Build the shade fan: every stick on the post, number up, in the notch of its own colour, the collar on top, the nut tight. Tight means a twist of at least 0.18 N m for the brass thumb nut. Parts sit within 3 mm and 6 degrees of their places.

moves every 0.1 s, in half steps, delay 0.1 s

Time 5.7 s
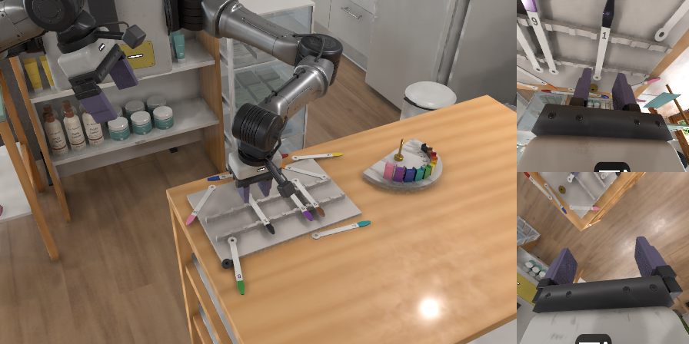C539 R439606431534594498486503401094e349596436 L496671445495599511409500458036e533629514

L502510504
L500510504
L500510504
L502510504
L502510504
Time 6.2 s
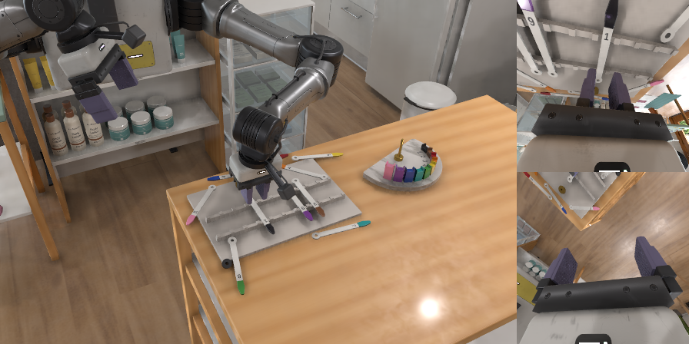C539 R439606431534594498486503401094e349596436 L496673446495599511409500458024e534630515

L502510504
L500512502
L500516502
L500520500e500502500
L500524500
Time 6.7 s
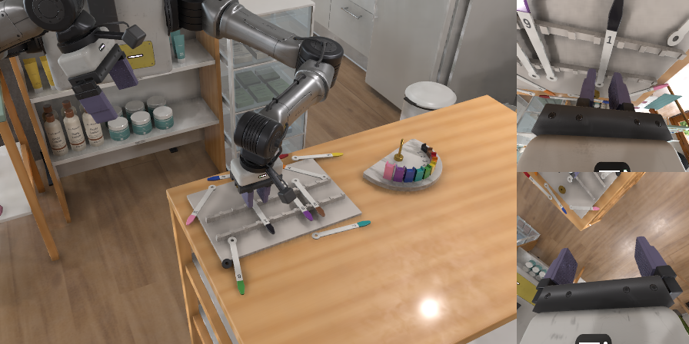C539 R439606431534594498486503401094e349596436 L496677447495599511409500458024e534631515

L500522500
L498520500
L500514500
L500508500
hold
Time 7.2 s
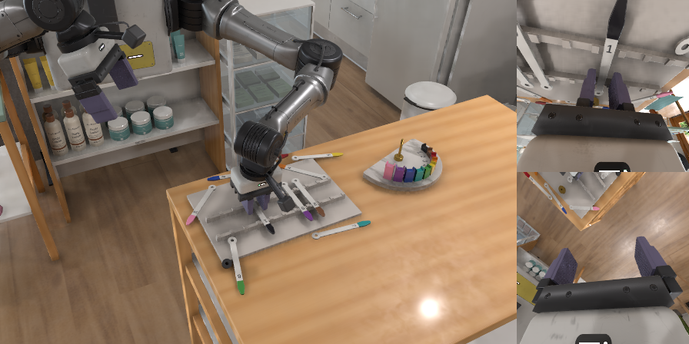C539 R439606431534594498486503401094e349596436 L496682447495599511409500458024e534633515

L500502500500500500476
hold
hold
hold
hold
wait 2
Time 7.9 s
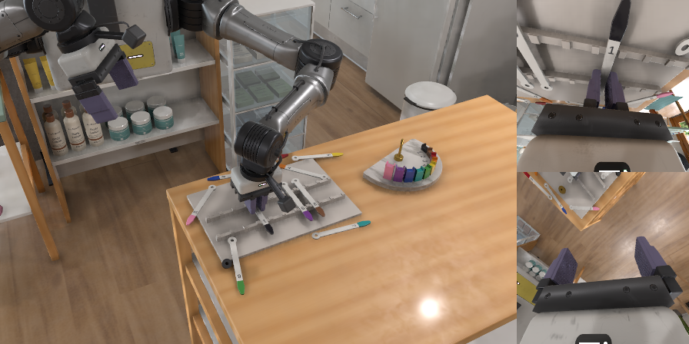C539 R439606431534594498486503401094e349596436 L496682446495599511409500458012e534633515

hold
L500500502
L500492502
L500478502
L500458498
L500446498
L500450500
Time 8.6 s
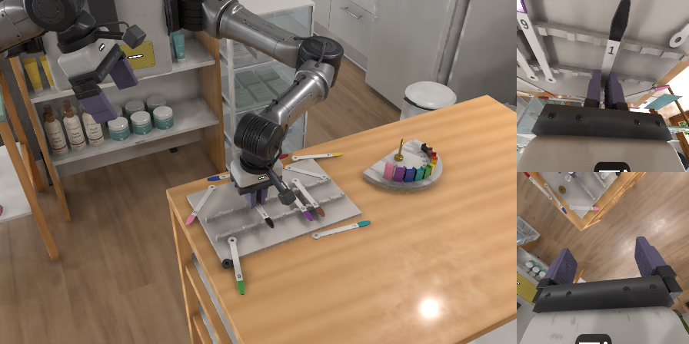C539 R439606431534594498486503401094e349596436 L496676447495599511409500458011e534631515

L500466500
L500484500
hold
hold
hold
L516498507500494498500
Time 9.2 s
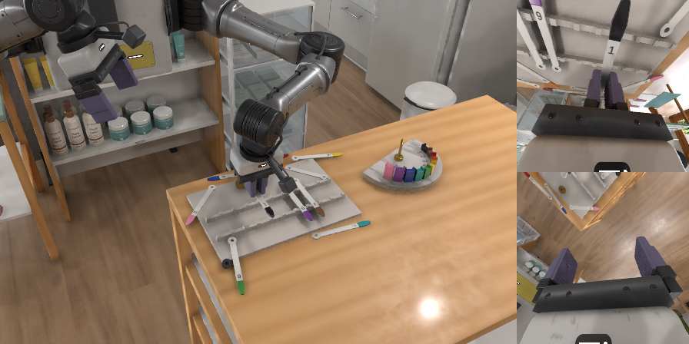C539 R439606431534594498486503401094e349596436 L496670447495599511409500458011e534628515

L537496519498484498500
L569494534494470494500
L595492543488460490500e547486583
L612490551480452487500e549482599
L620490552476448485500e545484609
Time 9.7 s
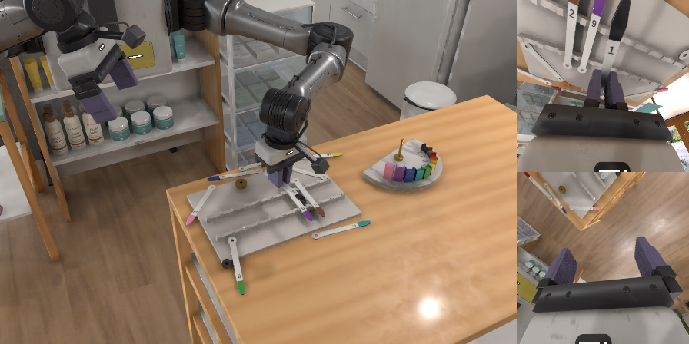C539 R439606431534594498486503401094e349596436 L512668454498600503422501438011e541627526

L622490554471448483500
L622488554469448483500
L620488556474450489500
L620490556482450499500
L618488558490450510500
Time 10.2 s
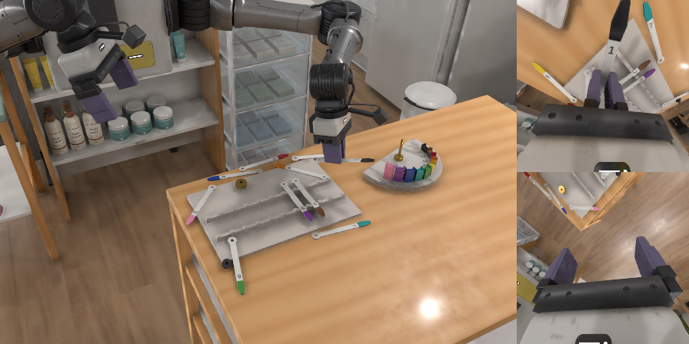C539 R439606431534594498486503401094e349596436 L544665468514597482458489410011e550624555

L616488558499450522500
L614490560507448530500
L612490561511446536500e500490514
L612490561511448536500e500492500
L608490559511450534500e500494486
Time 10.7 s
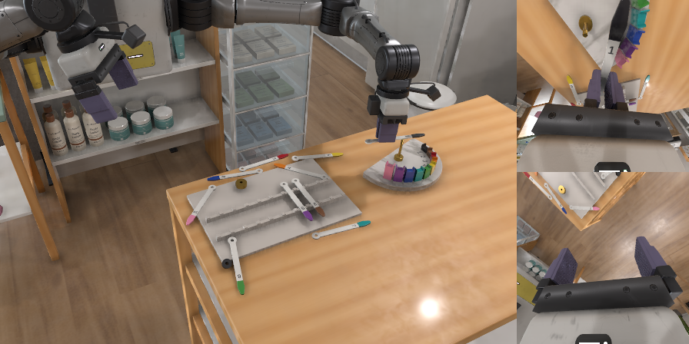C539 R439606431534594498486503401094e349596436 L571663482500599488502488401011e551622567

L598494553511456526500e499494476
L585498543508462516500e499498470
L555508526506476508500e499504474
L526518513504488504500e500504484
L510518504
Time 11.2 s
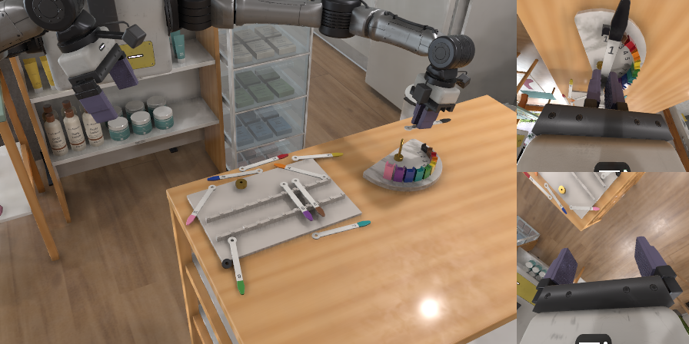C539 R439606431534594498486503401094e349596436 L595662495482598492540499408011e551621562

L504514500
L500510500
hold
hold
hold
hold
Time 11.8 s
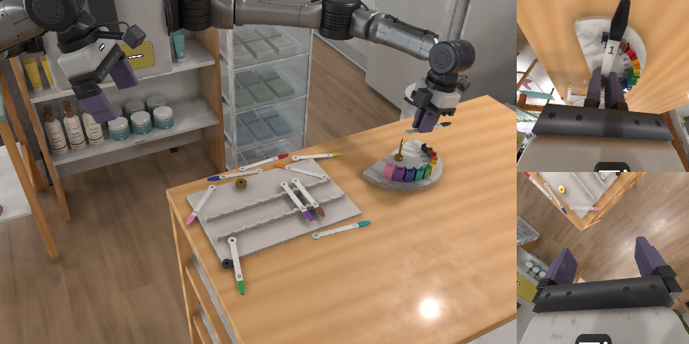C539 R439606431534594498486503401094e349596436 L596665496482598492541500409011e551622561

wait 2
L496502496502500498500
L490504494502500496500
L486506492502500494500
L486508492502498494500
L488508492502498496500
L492506496502500498500
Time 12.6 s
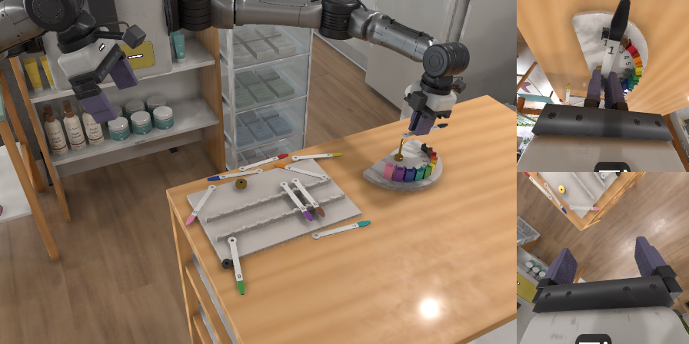C539 R439606431534594498486503401094e349596436 L594666494486599494541500409011e551622562

hold
hold
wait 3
L500500500500500498500
L500502500500500496500
L500506500498498490500
